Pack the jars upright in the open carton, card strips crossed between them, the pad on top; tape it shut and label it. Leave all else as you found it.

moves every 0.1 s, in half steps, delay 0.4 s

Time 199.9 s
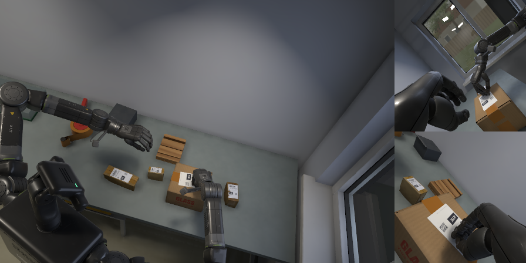C550 R547812428498599515486485598000t512543621i523547625m502555628r487549622l472551610e557777321 L490779447561579490424561521014t515467624i521439626m504439626r487438621l473437609e370730455

R470486503m500500501
R484478500
R496480499i499500500
Rm500498499
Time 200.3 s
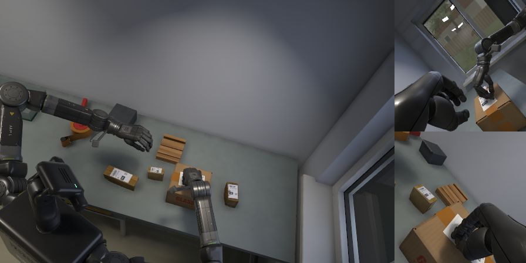C550 R537812429498599514486486598000t512543621i523548625m504550625r488549621l473551609e556779323 L490779446561579490424561521014t515467624i521439626m504439626r487438621l473437609e370730455

Rt501501500
R498498499
Rm501498499
hold
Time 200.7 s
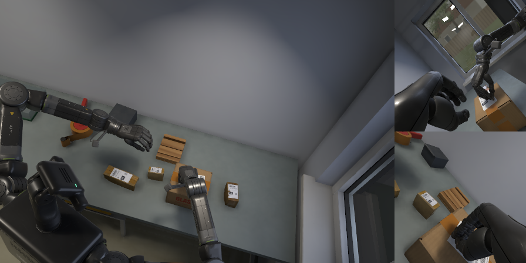C550 R533810429498599514485486598000t512542621i523549625m503551626r487551622l473553610e556778324 L490779447561579490424561521014t515467624i521439626m504439626r487438621l473437609e370730455

R501496498r500501500l500501500 Lt500502500i500498500m500498500r500498500l500498500
R507486496t501494501i501507502m500505500r500507501l499507501 Lt500508500i500492500m500492500r500492500l500492500
R519470491t500482502i501518503m499519502r500515501l498513501 L498496499t500513500i500487500m500487500r500487500l500489500
R535446484t500475501i501524501m500521500r500524501l499522500 Lt500514500i500486500m500487500r500487500l500488500
R551426478t500479501i500520500m500515499r500518499l501519499 Ll500491500
R567420472t501488500i499514498m500511498r500512499l501513499
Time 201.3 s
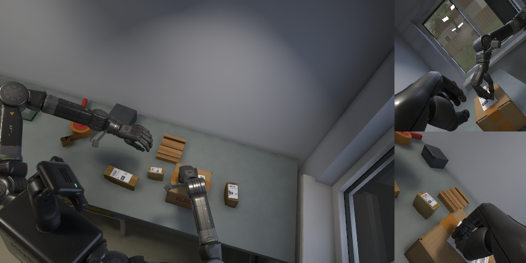C550 R533809429497599514485486598000t512543621i522549625m504551626r487551622l473553610e556778324 L490779447561579490424561521015t515468624i521438626m504438626r487437621l473436609e370730455

R575432466i498507498r500505499l501506499
R586450463t501499501m500505500e503474472
R593464460
R602478458t501500501l500501500
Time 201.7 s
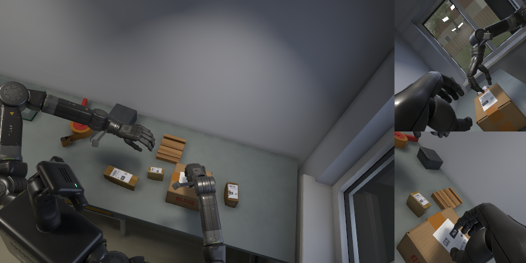C550 R541798426498599514485486598038t513519623i523572627m504571626r487574622l472575610e557774322 L490778447561579490424562521044t515482624i521424626m504424626r487424622l473422610e370730455

R602488457
R607490456t501500500
R607490456
R607488456
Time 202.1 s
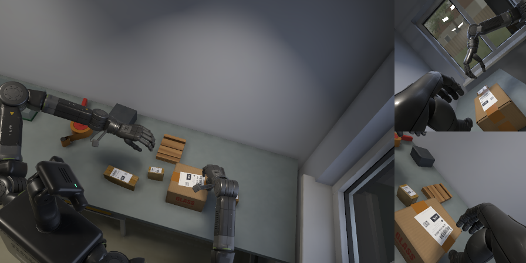C550 R559789419497599514485486598045t514516624i521576626m504577625r487577622l472579609e558769316 L490778447561579490424561521045t515483624i521423626m504424626r487423622l473421610e370730455

R605490455
R596490459e502482523
R583492466
R560492474
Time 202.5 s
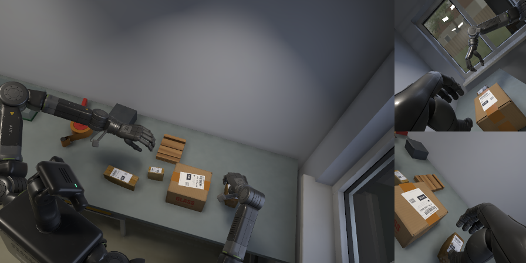C550 R581788410497599514485486598045t514517624i521577626m504577625r487577622l472580609e558768314 L490778447561579490424561521045t515483624i521423626m504424626r487423622l473421610e370730455

R535494484
R515494491
hold
hold
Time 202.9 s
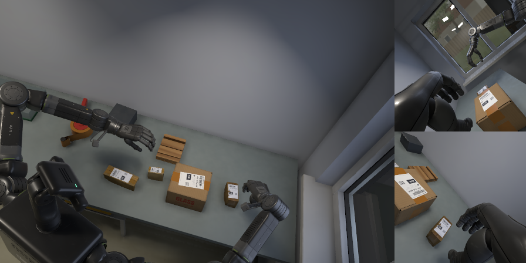C550 R600786403497599514485486598045t514517624i521577626m504577625r487577622l472580609e558765318 L490778447561579490424561521045t515483624i521423626m504424626r487423622l473421610e370730455

hold
R485506502504494501500t501505500i500494499m500495500r500495500l500495500 Lt500493500i500506500m500506500r500505500l500503500
R471516507511486505500 L500500500
R449532513520476509500i500494500m500495500r500495500 L508510502500498500500i500506500m500506500r500505500l500503500
R431544517528468511500t500504500i500496500m500495500r500495500l500495500 L519522507498494499500t500495500i500507500m500506500r500505500l500503500
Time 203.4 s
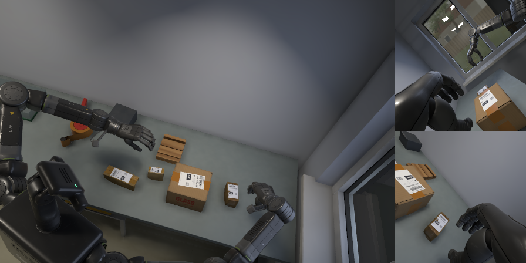C550 R604786401497599514485486598045t514517624i521577626m504577625r487577622l472580609e558764321 L490778447561579490424561521045t515483624i521423626m504424626r487423622l473421610e370730455

R420554520532462512500i500496500m500495500r500495500l500495500 L536542514497490497500t500496500i500507500m500506500r500505500l500503500
R420554522533460515500t500503500i500495500m500495500r500495500l500495500 L550558521497486495500t500496500i500507500m500506500r500505500l500503500
R419554524533460515500t500503500i500496500m500495500r500495500l500495500e490552506 L560568524497484495500t500496500i500507500m500506500r500505500l500504500
R424554523531462514500t500503500i500496500m500495500r500495500l500495500 L562568524495482495500t500495500i500507500m500506500r500505500l500504500
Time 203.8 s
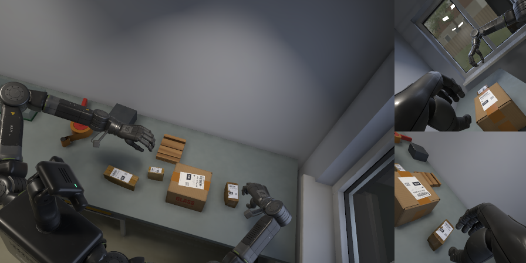C550 R597790403491597522475476594035t515521624i521570625m504572625r487572622l472575609e558768319 L492780447561579491424561520032t515477624i521429626m504430626r487428622l473424610e371730456

R435554518524470510500t500504500i500495500m500495500r500495500l501494500 L560570522495482495500t500495500i500507500m500506500r500505500l500504500
R451554512516480508500t500504500m500495500r500495500l501494500 L558568523496482493500t500495500i500507500m500506500r500505500l500505500
R465556505507490504500t500504500i500495500m500495500r500495500l500494500 L553566520498484493500t500495500i500507500m500506500r500505500l500505500
R474556504t500504500i500495500m500495500r500495500l500495500 L546566514499488496500t500495500i500507499m500506499r500505500l500506500
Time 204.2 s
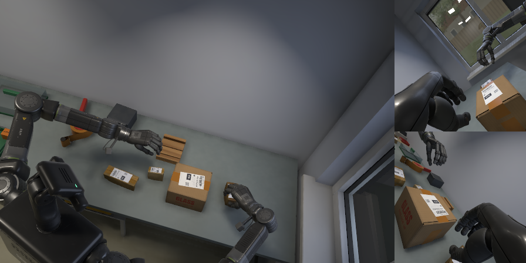C550 R580802409474588539455453576026t515525624i521565625m504565625r487566622l472568609e556779317 L502792451563577494424563512020t515472625i521438626m504437626r487435622l473428610e377747461

R481548503t500504500i500495500m500495500r500495500l500495500 L531562506501492498500t500495500m500506499r500505500l500506500
R481538503t500504500i500495500m500495500r500495500l500494500 L521558499501496498500t500495500r500505500l500506500
R479518501t500504500i500495500m500495500r500495500l500494500 L513552497t500495500r500505500l500506500
R478504496t500504500i500495500m500495500r500495500 L514546495t500495500r500505500l500506500
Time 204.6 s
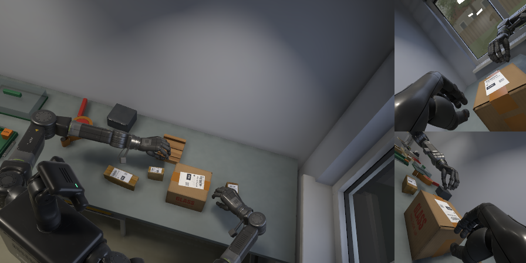C550 R571813411465583544449444565016t515529624i521560625m504559625r487559622l472561609e554788319 L514805456566575499425566501006t515466625i521446626m504445626r487441622l472434610e386772461

R480496489t499505500i500496500 L516530496t500496499i500502500m500501500l500506500
R481498485t499505500 L517512498t501489496i499506498m500503499
R482498483t500505500 L517498505t502482493i499510496m500504498
R480498482t500505500e501494473 L517496506t501491497i499506498m500502499
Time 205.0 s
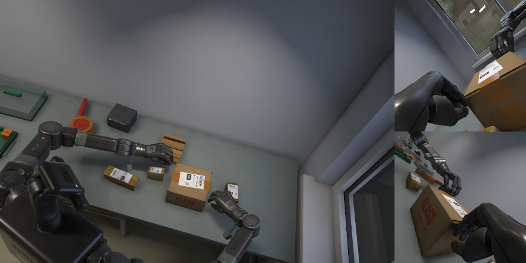C550 R568820412465583544449444565005t516533624i521554626m504553626r487553622l472554610e552791318 L519817456567575501425567499000t515461625i521449625m504450625r487447622l472442610e391785457

R479496484t500505500 L516496508t501497499i500503499m500499500
R479498484t501509497i499495498m500497499 L518498509t501498499i500501500m500500501
R481498487t503522490i499487494m501495497 L520498509i501500500
R479500486t503523489i499486494m501495497 L521498508t501496498
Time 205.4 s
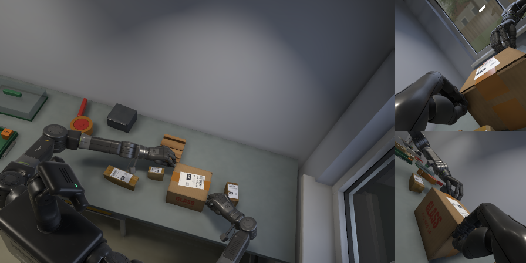C550 R565820409465583544449444565000t515539624i521550626m504551626r487551622l472553609e552792313 L523820456567574501426567499000t514458624i521450625m504451624r487449622l472447610e395788456

R477500486t502517492i499489495m501497498 L519498505i501497500m500500499
R476500488t501507498i497494498m500499500 L518496503
Rt500499500i497499499m500502501 L513496499t501494498
Ri499498499
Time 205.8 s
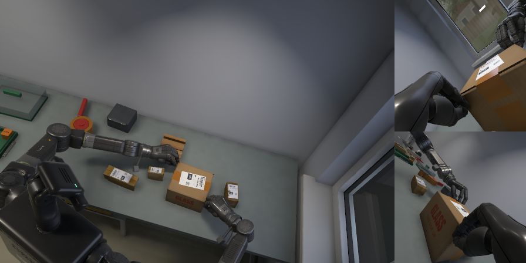C550 R562819406465583544449444565000t515543623i522550625m504548624r487551622l472553609e552791308 L526820458567575501425567499000t514461625i521453625m504451625r487449622l472447610e399786456

Rt500501499i500498499
Lt502494498
hold
R490500499 L503498497t501495498
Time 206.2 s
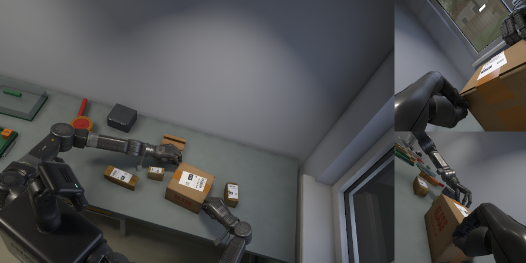C550 R559819404465583544449444565000t515542624i521551626m504547624r487551622l472553609e551790304 L529820459567575501425567499000t513463624i521455624m504451624r487449622l472447610e403784456

R485500496 L509498498i501494501
R479500494 L515498500
R477502494 L517498498
R477502494 L517498498
R477502494 L518498496
R476502496 L514498495
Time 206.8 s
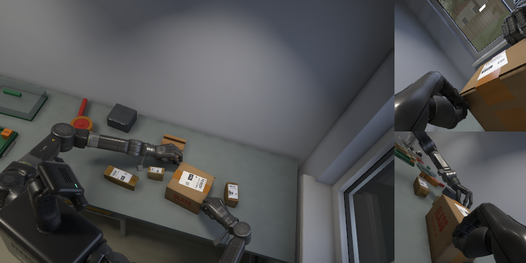C550 R558819403465583544449444565000t515541623i521551625m504547624r487551622l472553609e551790303 L530820460567575501425567499000t513463624i521455624m504451624r487449622l472447610e404784455

R476502498 L508498494t501495499i502493502
R480502499m499504502 Li502493502
hold
Ri500497499
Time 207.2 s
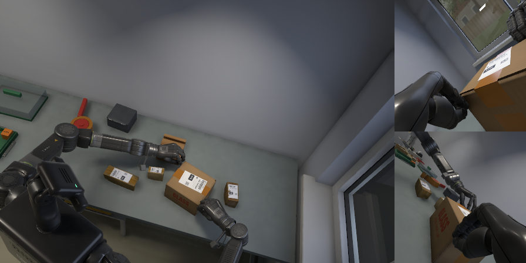C550 R555819402465583544449444565000t515541624i521551625m504546623r487551622l472553609e551789300 L533820461567575502425567499000t512463624i521456623m504451624r487449622l472447610e408783455

hold
hold
R504498499t500499500i500502501m499509503r500504501l499503501 L489492495t501502500i502486503m500494502r500493502l498495501
R518486496t499483502i501517503m498525505r499518503l497515503 L476482498t500529502i503462505m499466504r498467503l495472501
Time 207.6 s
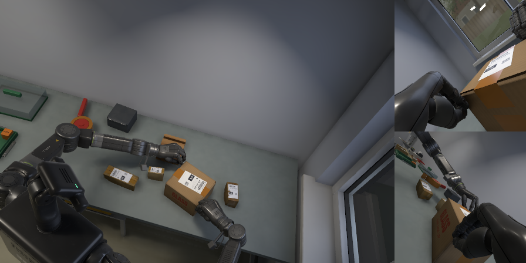C550 R553819401465583544449444565000t515540624i522550625m504545623r487551622l472553609e550789298 L534820461567575502425567499000t512463624i521455624m504451624r487449622l472447610e409782455

R527452493t499465501i502535502m498541504r499536501l497531501 L470452505t499555497i503435498m499444499r497445498l496448491
R523418490t500462500i500539499m501535500r500538499l500533498e513466499 L469424508t498559491i502431491m500441491r499440489l499446483
R510402492496508499500i500528498r501526497l503526495e512452485 L465406507499502502500t499541489i500444484r502460488l504464483
R491408496488520497500i498515497m502512498l503514496 L450420518500500506500t501520491i497478490l504484489
R468424504476536496500i498505499l502506498 L423438532499500510500t502507495i498489493m501491495r502493496l503493494
R449438512469550494500t500499500l501503499 L401464540498502514500t502502498
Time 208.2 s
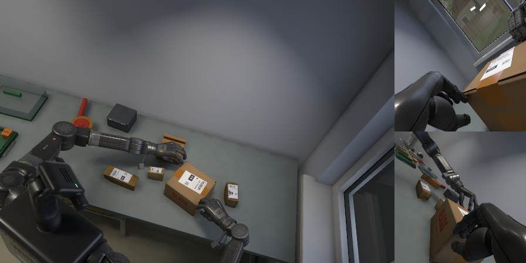C550 R556816401465583543449444565024t514526625i523563628m502567627r486568624l469568612e551788299 L530817462566575502425566499046t512487627i523430629m503421629r485420625l467421611e404781456

R441450513466554495500i499500500 L393478544500502516500t500500499i500495496
R441452513468552496500i500499500 L396484543500502516500t501500500
R445456514470552496500 L401486540500502516500t502500499i500497497
R446458515468552496500e516486548 L401486540500502516500i500497497
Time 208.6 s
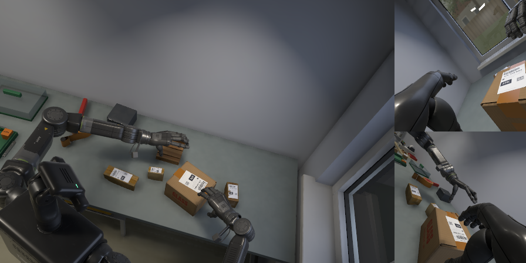C550 R556799400472587541457451576078t515500624i522593625m504592626r487593622l472594607e553777293 L521802465564577501423564500096t512528615i522380617m504382618r487380613l471384593e396763461

R446456517467556493500e523492576 L396486543500502516500t501499499i500497497
R448456517467556493500 L387484545501502519500i500497497e446436476
R448458517470554494500 L378484549501502521500i500497496e438452476
R460464512476542496500 L373484551501502521500t502500500i500497497e429470477
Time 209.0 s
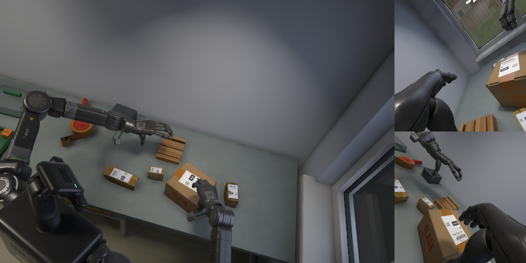C550 R545790402487596527486472595079t515500624i521593625m504593626r487594621l473595607e553769291 L500798473556583501417556500096t514528615i522379617m504379616r487379612l472382591e384742460

R471476507485528496500 L373486551499502520500e426490481
R487488501490514497500 L375482550501502521500i500502500e424504482
L378484549500502523500e430510482
L377482551500502523500e438516484
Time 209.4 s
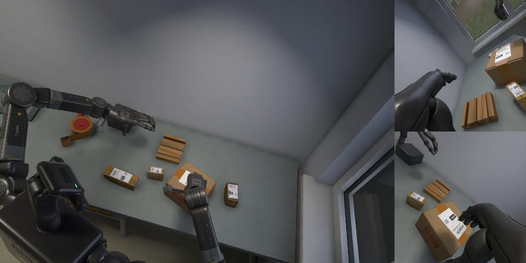C550 R536782404498600508521493597078t515500624i521593625m504593626r487594621l473595607e558767309 L478796482545589500411545502096t513527614i521378616m504379616r487379612l472382591e373729455

L377484551501502521500e443526487
L377484552501502521500e445536488
R498498499 L377484552501502521500e453544492
L377484552501502521500e462544494
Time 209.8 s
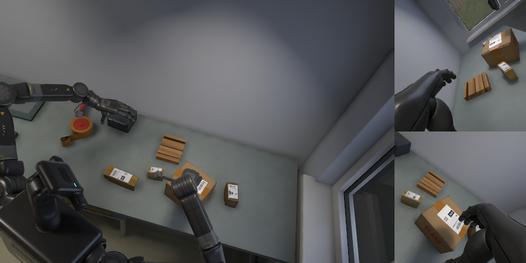C550 R532779405501600500534500594078t515500624i521593625m504593626r487594621l473595607e558764319 L453793492533594500406533502096t514527614i521379615m504379616r487379612l472382591e357729451

L382490548501502519500e472542497
L403514539502500517500e483540502
L429544527501500513500e490542506
L463574515e496542507
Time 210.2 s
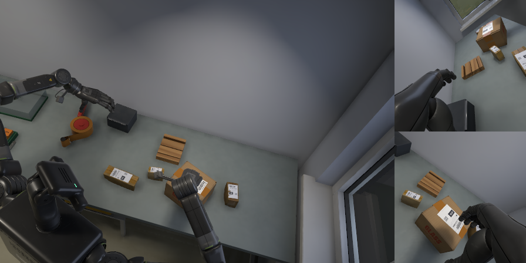C550 R532780405500600500534500594078t515500624i521593625m504593626r487594621l473595607e558765319 L428791503519598499402519504096t514527614i521379615m504379616r487379612l472382591e346735449

L486588505
L499574498
L501550496
L502520499502500501500
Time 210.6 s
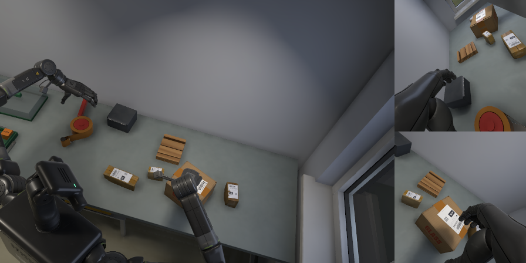C550 R532780405500600500534500594078t515500624i521593625m504593626r487594621l473595607e558765319 L407794511508600500400508504096t514527614i521379615m504379616r487379612l472382591e342744449

L502506499
hold
hold
hold
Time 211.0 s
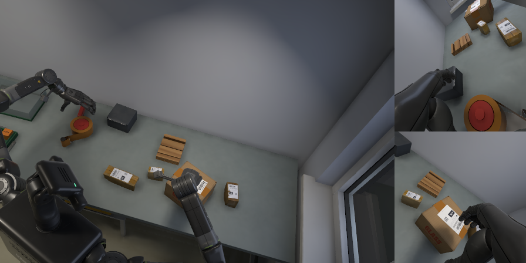C550 R532780405500600500534500594078t515500624i521593625m504593626r487594621l473595607e558764319 L405809512507600500400507504096t514527614i521379615m504379616r487379612l472382591e342750450

hold
R501500496 L502496494
hold
L501496496
R501498496
hold
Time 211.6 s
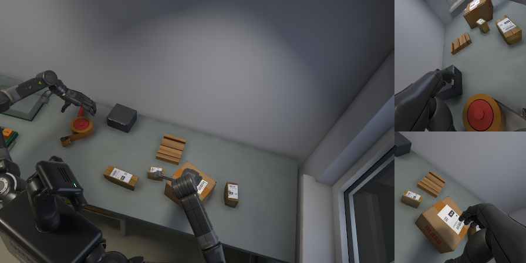C550 R532779405500600500534500594078t515500624i521593625m504593626r487594621l473595607e558764319 L405810512507600500400507504096t514527614i521379615m504379616r487379612l472382591e342750450

hold
L501514498
L501534498
L501556498
L501564498
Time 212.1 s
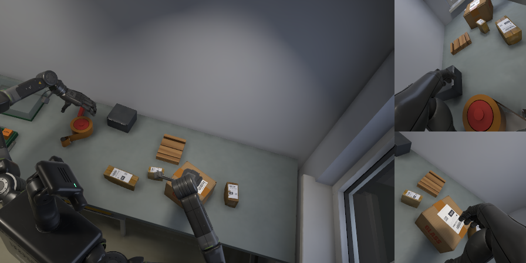C550 R532780405500600500534500594078t515500624i521593625m504593626r487594621l473595607e558765319 L406809512507600500400507504096t514527614i521379615m504379616r487379612l472382591e342750450

L501564496
L501556498
L501552498
L499550498
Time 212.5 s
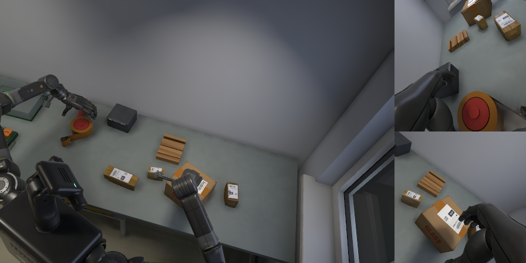C550 R532780405500600500534500594078t515500624i521593625m504593626r487594621l473595607e558765319 L406818512507600500400507504096t514527614i521379615m504379616r487379612l472382591e343752450

L499544498
L501532498
L501516498
hold
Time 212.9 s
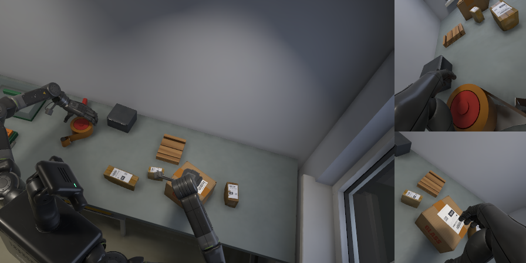C550 R532780405500600500534500594078t515500624i521593625m504593626r487594621l473595607e558765319 L406830511507600500400507504096t514527614i521379615m504379616r487379612l472382591e345757452

hold
Lt493501500i500506505m500506506r499506506l496504504
Lt487493504i500512506m499512506r500515506l499509508
L501498498t488483507i501517506m499515504r499517506l498509508
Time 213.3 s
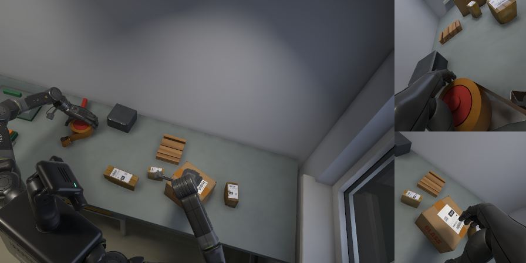C550 R532780405500600500534500594078t515500624i521593625m504593626r487594621l473595607e558765319 L406836512507600500400507504096t514527614i521379615m504379616r487379612l472382591e346760453

Lt490479506i502517506m499516504r498517505l498513509
Lt497471506i500507504m499514503r498517503l495515509
Lt500462507i499512504m499512503r500517502l497515508
Lt500467506i499518503m499514502r501517501l500515506
Lt500470506i499521504m499515502r501517501l503513504
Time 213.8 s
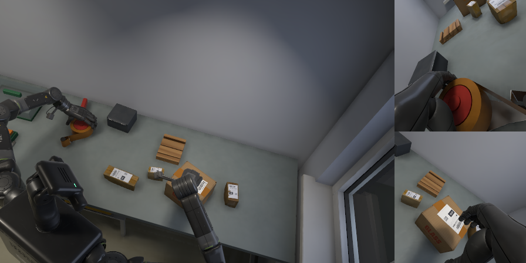C550 R532780405500600500534500594078t515500624i521593625m504593626r487594621l473595607e558765319 L406836512507600500400507504096t503521618i521390620m504389621r487392618l470389598e346760453

Lt500468506i499518504l503509503
Li499515503m500513501l503509502
Lt501464507i500514503m500512501r502514501l503509501
Ll502507501
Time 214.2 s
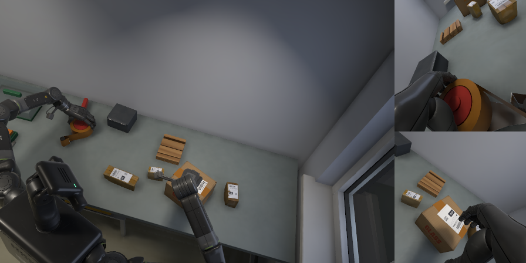C550 R532780405500600500534500594078t515500624i521593625m504593626r487594621l473595607e558765319 L406835512507600500400507504096t499513620i522392622m503394623r485401621l466407608e346760453

hold
R498498501501496502500 L501494496
R493496511501488504500 L501482496
R484496523502474507500 L501462496
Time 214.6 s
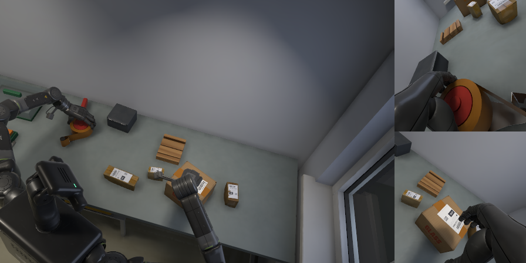C550 R532780405500600500534500594078t515500624i521593625m504593626r487594621l473595607e558765319 L406835512507600500400507504096t500518619i522394622m503395624r484403621l468416610e346760453

R471494538504458509500 L501440498
R462494550505446512500 L501420498e487466493
R458494559505438514500 L501406498e489460493
R457496561504436516500 L503400497
